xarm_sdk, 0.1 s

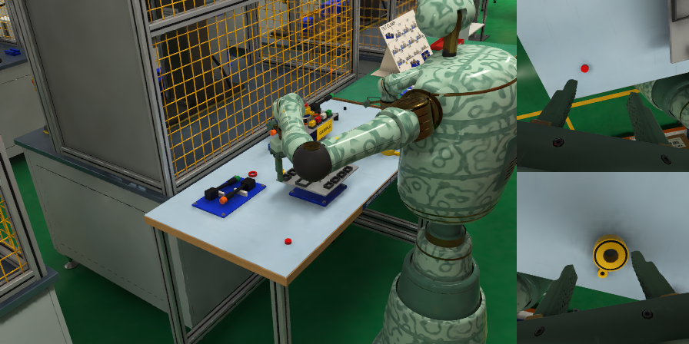R 350 -297 74, 0 1 -100, 48 -88 -1, 68. L 369 330 211, 1 1 -100, -48 -88 -1, 62. Base. Camera -429 1456 990, 55 -68 -49, -80 -60 -7
right.set_servo_cartesian([350.3, -296.6, 74.5, -179.7, -0.3, 28.9])
right.set_gripper_position(523)
left.set_servo_cartesian([368.7, 330.3, 211.2, -179.5, -0.1, -28.8])
left.set_gripper_position(478)
base.move(0.0, 0.0, 0.0)

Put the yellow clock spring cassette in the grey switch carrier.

right.set_servo_cartesian([347.1, -307.6, 62.0, -179.8, -0.2, 28.9])
left.set_servo_cartesian([369.2, 330.8, 210.8, -179.5, -0.1, -28.8])
left.set_gripper_position(473)
